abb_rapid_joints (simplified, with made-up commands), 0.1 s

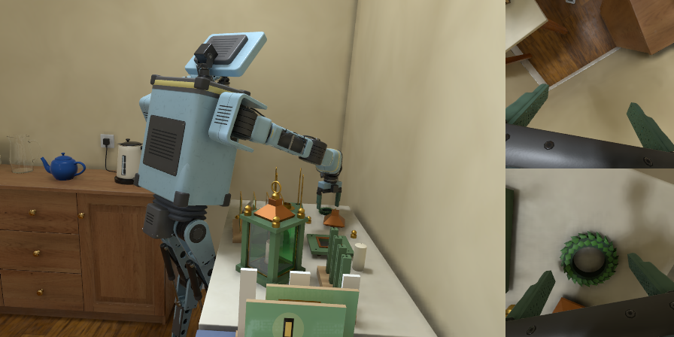R joints 80 22 -88 43 80 -72 -51, 596 -267 40, 0 -1 -100, 96 -28 0, 102. L joints 124 58 -90 86 -79 110 -150, 468 396 446, 0 0 -100, 0 100 0, 110. Torso joints 502. Base. Camera -882 -1210 622, 69 69 -24, 71 -70 5
T_ROB_R: MoveAbsJ [80.4,22.1,-88.4,43.4,80.5,-71.7,-51.2], v10, fine, tool0;
T_ROB_R: g_MoveTo 102.4;
T_ROB_L: MoveAbsJ [124.5,57.6,-90.1,86.1,-78.6,109.8,-149.5], v10, fine, tool0;
T_ROB_L: g_MoveTo 110.0;
Set_torso [501.7];
Set_base [0.0,0.0,0.0];

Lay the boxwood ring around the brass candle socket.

T_ROB_R: MoveAbsJ [79.0,20.1,-88.0,39.4,80.3,-70.2,-53.1], v200, fine, tool0;
Set_base [-0.1,0.0,0.0];
